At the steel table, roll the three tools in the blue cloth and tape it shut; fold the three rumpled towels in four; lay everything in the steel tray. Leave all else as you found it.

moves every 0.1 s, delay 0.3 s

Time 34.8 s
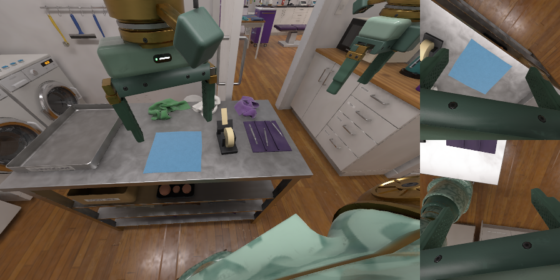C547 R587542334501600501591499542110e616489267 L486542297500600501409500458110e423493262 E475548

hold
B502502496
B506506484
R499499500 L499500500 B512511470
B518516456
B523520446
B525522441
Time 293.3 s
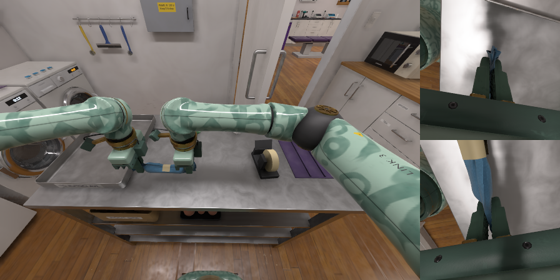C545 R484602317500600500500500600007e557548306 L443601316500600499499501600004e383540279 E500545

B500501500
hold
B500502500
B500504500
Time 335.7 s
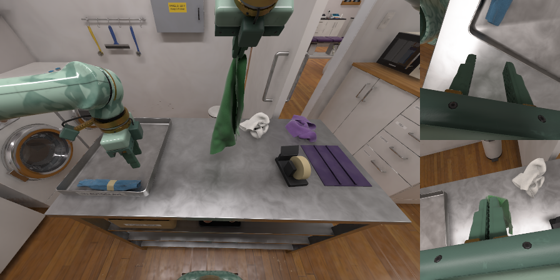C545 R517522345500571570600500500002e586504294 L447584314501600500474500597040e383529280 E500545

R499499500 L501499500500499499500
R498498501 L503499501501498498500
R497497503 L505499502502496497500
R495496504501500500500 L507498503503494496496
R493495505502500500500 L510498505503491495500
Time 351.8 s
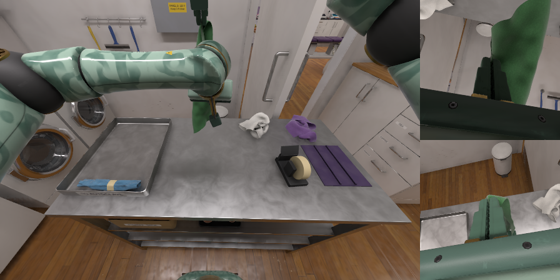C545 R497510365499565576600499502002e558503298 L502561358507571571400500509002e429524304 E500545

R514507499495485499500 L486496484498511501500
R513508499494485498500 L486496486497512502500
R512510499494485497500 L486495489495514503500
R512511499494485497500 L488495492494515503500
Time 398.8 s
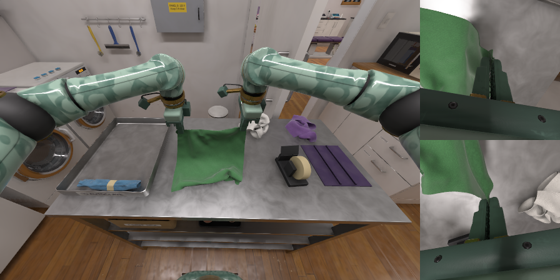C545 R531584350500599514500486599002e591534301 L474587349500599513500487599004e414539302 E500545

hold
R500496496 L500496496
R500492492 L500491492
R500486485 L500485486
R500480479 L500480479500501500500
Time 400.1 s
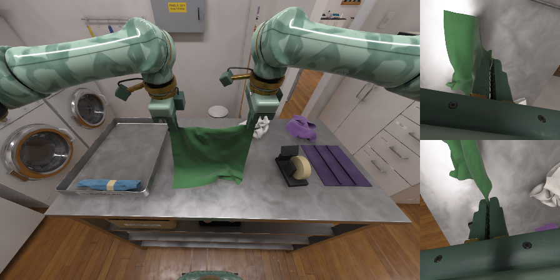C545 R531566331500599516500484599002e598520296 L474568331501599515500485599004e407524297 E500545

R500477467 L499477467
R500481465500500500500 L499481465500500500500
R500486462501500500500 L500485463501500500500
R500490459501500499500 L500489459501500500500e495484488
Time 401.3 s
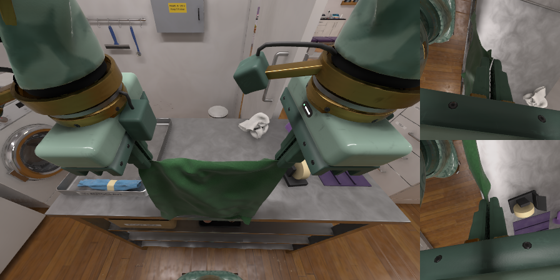C545 R531548285500598519500481598003e603496279 L473550285500598519500481598004e402499282 E500545

R500525522495500501500e501529517 L500526521495500500500
R500520529e502526513 L501521530
R500517534499499500500 L501517534499500500500
R499516536500499500500 L500516536
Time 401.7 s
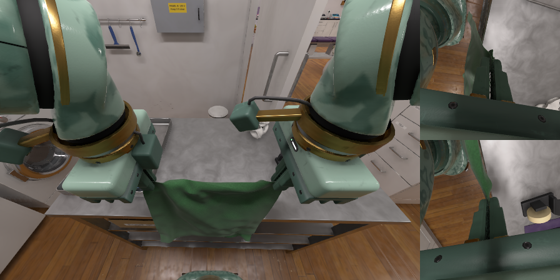C545 R531560283501599510500490599003e603503285 L473562283500599510500490599004e402506287 E500545

R499517538 L500517538
R500517537 L501518537
R500519536502500500500 L501520536502500500500
R500520536503500501500 L501521535
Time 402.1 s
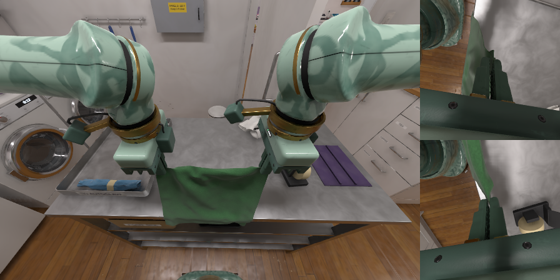C545 R531568298500600507500493600003e603514290 L473570298500600507500493600004e402517292 E500545

R499520537503500501500 L501521536502500499500
R499518537503500500500 L501519537503500499500
R499514538503500500500 L500515538503500500500e509521507
R500510539 L501510538503500500500
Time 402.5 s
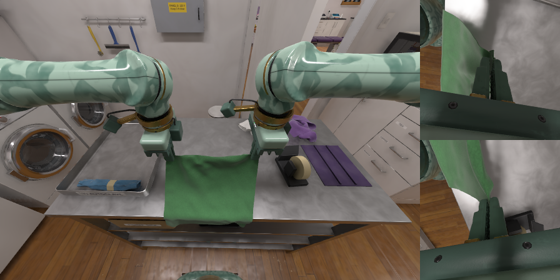C545 R531577314500600508500492600003e602523294 L474579314499600507500493600004e403526295 E500545

R500505541503500501500 L502506540503500500500
R499502541504500500500 L501503541503500500500
R499500538 L501501538503500499500
R499499533503499500500 L501500531
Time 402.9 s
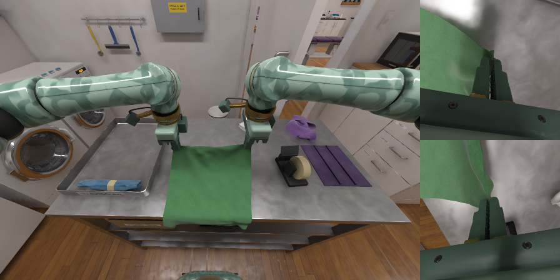C545 R531585331500600510500490600003e598531298 L474587331500599510500490599004e407535299 E500545

R500499524 L501499523502500500500
R500498514 L501498514502500500500
R500498506 L501498506
hold
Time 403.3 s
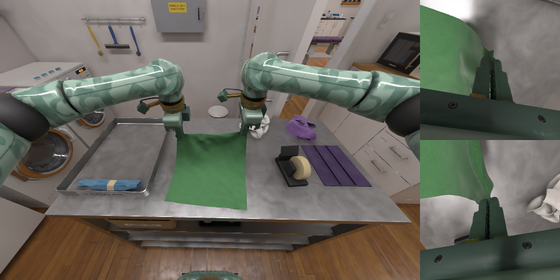C545 R531586347501599513500487599003e592534301 L474588347500599512500488599004e413538301 E500545

hold
hold
hold
R499499496 L500499497
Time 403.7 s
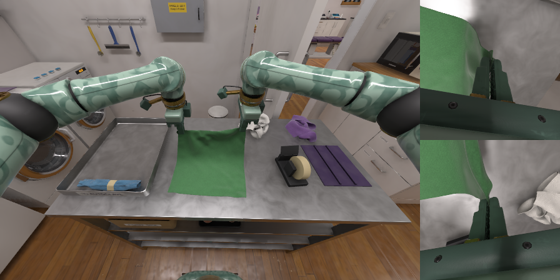C545 R531586351501599514500486599003e591535301 L474588351500599514500486599004e415539302 E500545

R499499492 L499499494501500500500
R500499486501500501500 L499498490
R500500480 L499498486501500500500
R499501476501501500500 L498500482501500500500
R498504474 L497502479501500500500
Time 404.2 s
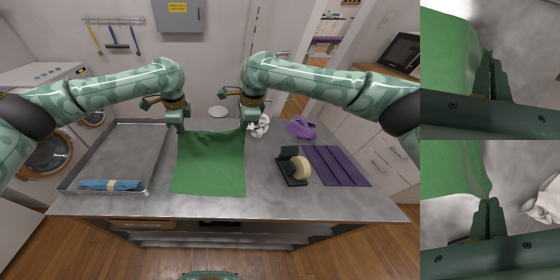C545 R531586349500599514500486599003e591534301 L473588349500599514500486599004e414539302 E500545

R498508473501500500500 L497506479502500500500
R499511474 L498509479
R499514475501500500500 L498512479501501500500
R499515476501501500500 L498514479502501500500
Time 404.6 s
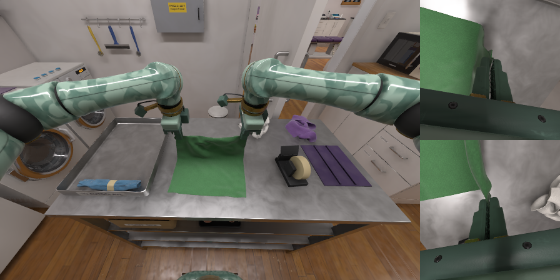C545 R531587340500599516501484599003e596534299 L473588342500599516500484599004e409538300 E500545

R498515476502501500500 L497514479
R498516476 L498515479501501500500
R499517477502500500500 L498516480502501500500
R499518479502501500500 L498517481502501500500
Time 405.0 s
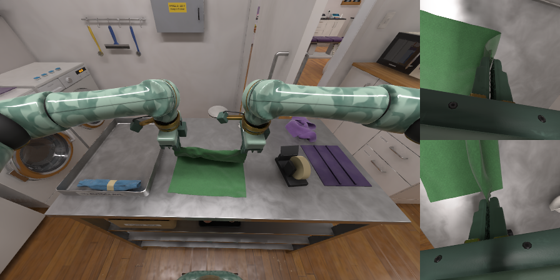C545 R530593329500598519501481598003e600536297 L472594333500598519501481598004e404541297 E500545

R499519480502501501500e502515499 L498518482502501500500
R499520481502501501500e501517499 L498519483502501500500
R499519483502501500500 L498517486502500500500
R499515486502500500500 L498514488502500500500
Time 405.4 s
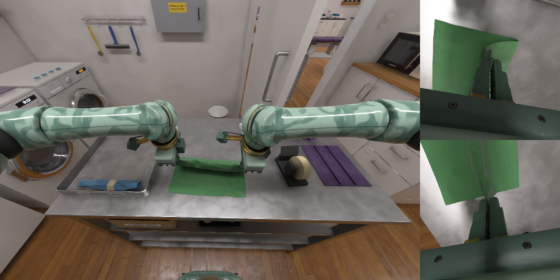C545 R529600319500598522503478597003e601539297 L471601324500597522502478597004e401545295 E500545

R499510490 L499511490
R500507494 L500506494
R500503497
hold
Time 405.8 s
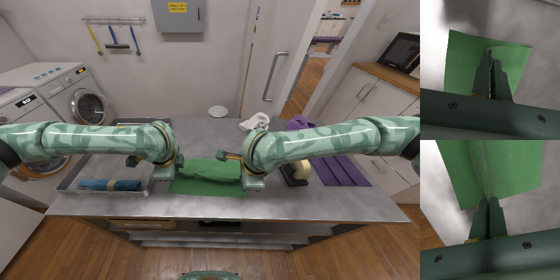C545 R529608312500597525504475597003e601545297 L470609318500597525503475597004e399549294 E500545

R500499499501500500500
L500500499501500500500
R500500500
hold
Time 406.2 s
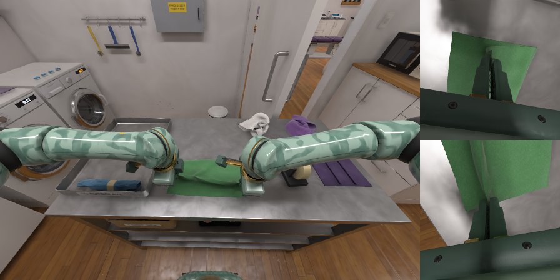C545 R529610310499597525504475597003e601546297 L470610317500597525503475597004e399551293 E500545

hold
hold
R500497502 L500497502
R501494505 L500494506499500501500
R501489511499500500500 L500491510
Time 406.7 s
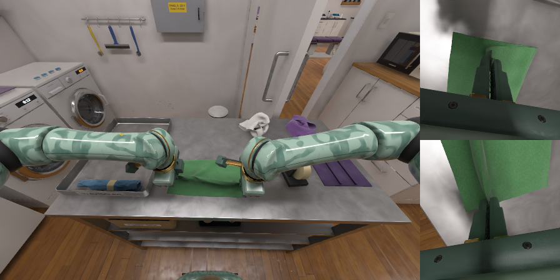C545 R529610310499597526504474596003e601546297 L470610317500596526503474596004e399551293 E500545

R501485516498500500500 L500487515499500500500
R500482519498500499500 L500483519498500500500
R500479521498500499500 L500481521498500500500
R501479522 L500481523498500500500
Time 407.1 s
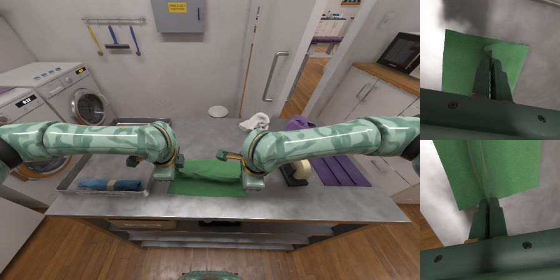C545 R529607314499597525504475597003e601545297 L470608320500597525504475597004e400549294 E500545

R501479524499500500500 L501482524498500500500
R501481525498500500500 L501485524498500501500
R501482526 L500487524
R501484526499500500500 L501489525499500500500
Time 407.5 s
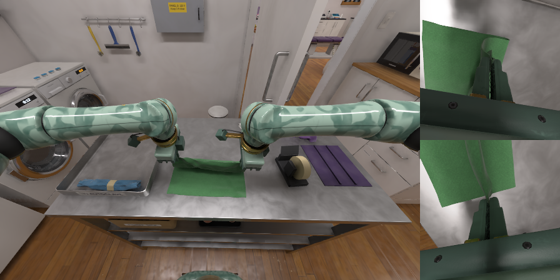C545 R529598323500598522504478598003e600539297 L470599330500598521503479598004e401544296 E500545

R501485525499500500500 L501490525499500500500
R501488521 L501493520499500500500
R500491515500500500500 L501495514
R500496505 L500499505
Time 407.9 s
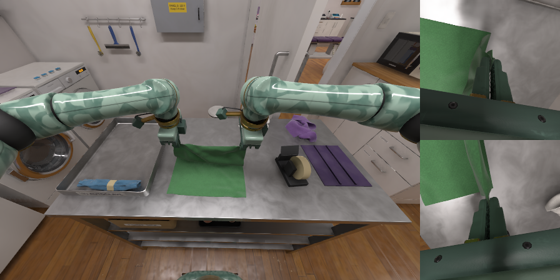C545 R530591335500598518504482598003e598535298 L470594341499598519504481598004e406541298 E500545

R500502496 L499503496
R499508487501500500500 L499507487501500500500
R499513480501500500500 L498510482502500500500
R499516476502500500500 L497512478
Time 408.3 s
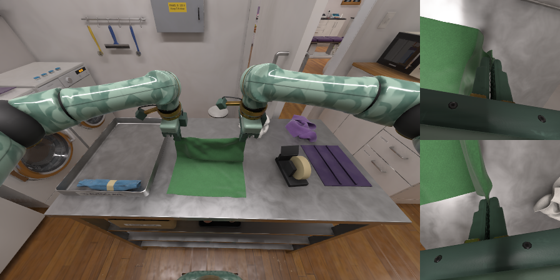C545 R530588340500598518504482598003e596534299 L471593346499598518504482598004e409541300 E500545

R498517474502500500500 L497513476502500500500
R498517474 L498514476502500500500
R498518474501500500500 L498515476502500500500
R498519474502500500500 L498515477
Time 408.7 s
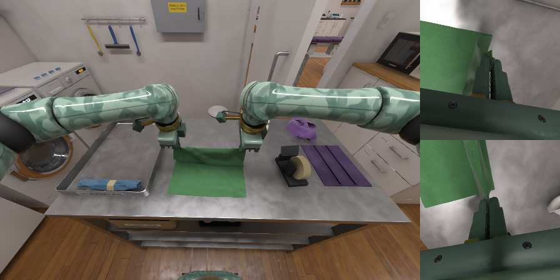C545 R529594331500598521504479598003e598536298 L470598338499598520504480598004e405543298 E500545

R499520475 L498515478501500500500
R499520477501500500500 L498515479502500500500e493513494
R499520477502500500500 L498515479
R499517480e497514500 L498514482501500500500
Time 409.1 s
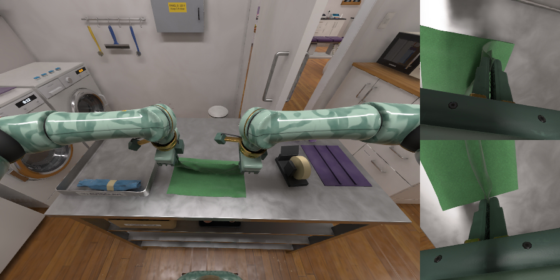C545 R528603320500597523504477597003e600540298 L469605327499597523504477597004e401546295 E500545

R499516483e498514500 L499513485
R499514487e498512500 L499511488
R499511490 L499509491
R500509492 L499508493
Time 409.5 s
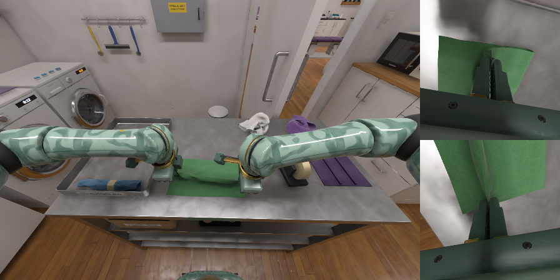C545 R528611311500597525504475597003e600546297 L468611319500597526504474597004e398551293 E500545

R500507494 L499506495
R500505496 L500504496
R500503497 L500502497
R500501498501500500500
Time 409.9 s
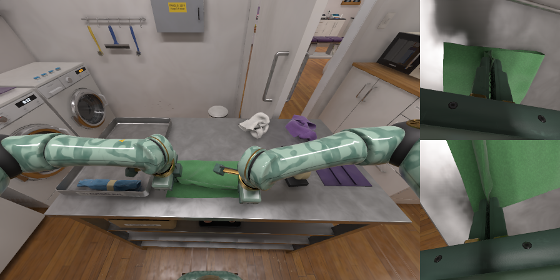C545 R528616307500597525504475597003e599550297 L468615316500597526504474597004e398554292 E500545

hold
L500500500
hold
hold
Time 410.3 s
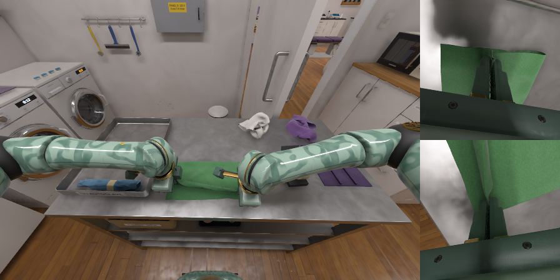C545 R527617306500597526504474596003e599551297 L468616315499597525504475597004e397555291 E500545

hold
R500499499500500500510 L500499499501500500505
R501498499500500500524 L500498498501500500523
R501497498 L499497497
R500496497500500500514 L499497496500500499513
R500495497 L500496494
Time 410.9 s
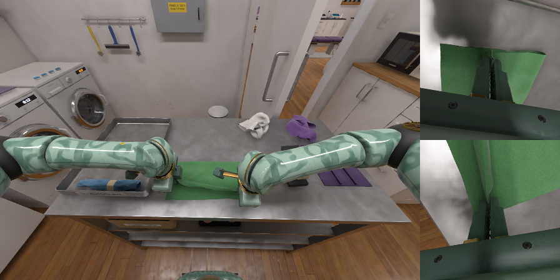C545 R527617306500597526504474597013e599551297 L468616315499597526504474597008e398555291 E500545

R500495496499500500500 L500495493499500500500
R500494495497500500500 L499493492497500500500
R498491495496501500497 L498491491495501500497
R496485498494503500500 L496485495495503501500
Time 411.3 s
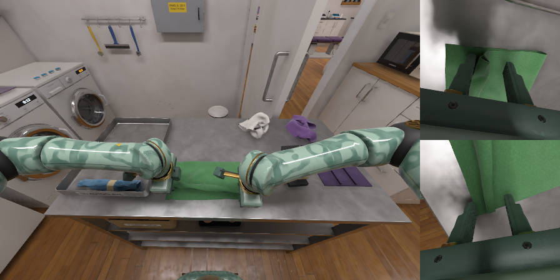C545 R528616305500597526504474597040e599550297 L468615313500596526504474596040e397554291 E500545

R495480502494504500500 L496480499494503501500
R495482504495504500500 L497482502494503501500
R496487503496503501500 L498487502496502501500
R498493501 L499493501498501500500
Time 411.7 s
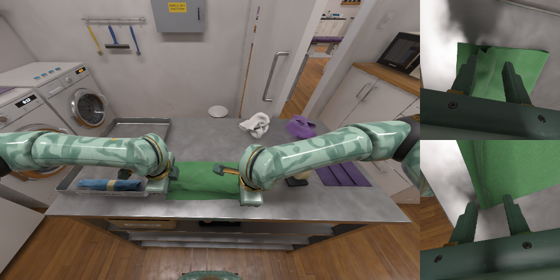C545 R527611303500598520506480598037e598546298 L467610310500598521506479598037e396550291 E500545

hold
R500499499
hold
hold
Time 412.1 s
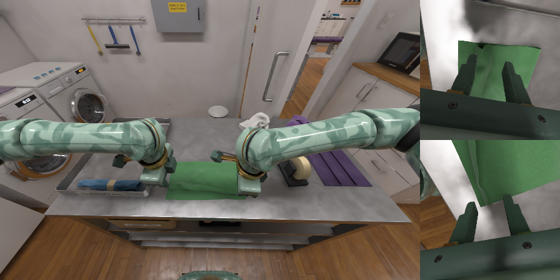C545 R525606305500599514510486598037e597541299 L466605311500599514509486599037e395546291 E500545

hold
R499500500499502500500 L500500500500502500500
R499501501499505500503 L501500500499505501503
R498501503499508500500 L502501501499508501500
R498501504498512501500 L504501502499512501500
R497502504498515501500 L505502503498515501500
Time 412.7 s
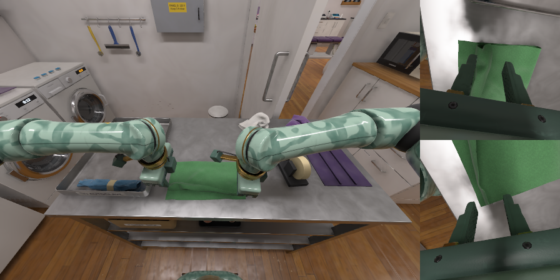C545 R525605305500599514512486598037e597541299 L466605311501599514510486598037e395546291 E500545

R496502505498517501505 L505502504497517501506
R496502505498518501500 L505502504498518501500
R496502506498518501503 L506502503498518501503
R496502506498518501500 L506502503498518501500
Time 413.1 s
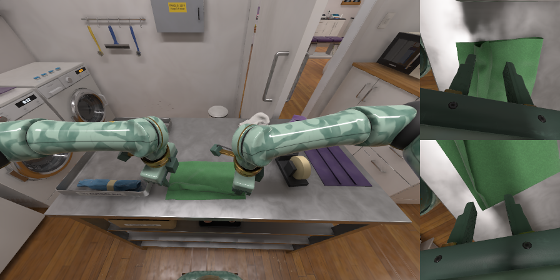C545 R524606306501599511529489595040e595540300 L467605312501599512528489595040e396547292 E500545

R496501505497518501504 L505502504498518501503
R496501505497518501500 L505502504498518501500
R495502505498518501503 L505502503497518501503
R495503505498518501500e497503501 L505501503497518501500
